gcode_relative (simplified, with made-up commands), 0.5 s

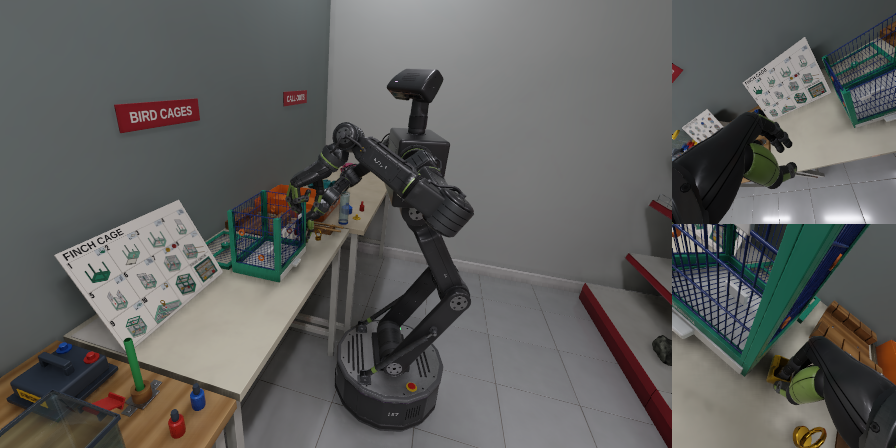R 429 -46 27, 0 16 -99, 100 -4 0, 0, tips 15 38 125, 17 51 125, 6 44 72, -10 40 63, -21 39 57. L 374 409 355, -1 1 -100, -100 0 1, 23, tips 15 -28 124, 23 -65 126, 6 -66 125, -10 -40 66, -21 -38 59. Base. Camera 285 1256 691, 1 -91 -41, -100 -3 5

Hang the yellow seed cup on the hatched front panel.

T1 G91 G1 X1.2 Y1.2 Z51.2 A0.0 B0.0 C1.0 S0.4
T1 M100 (middle) 0.0 0.1 -5.2
T1 M100 (ring) 0.2 -0.1 -5.1
T1 M100 (little) 0.4 0.9 -3.2
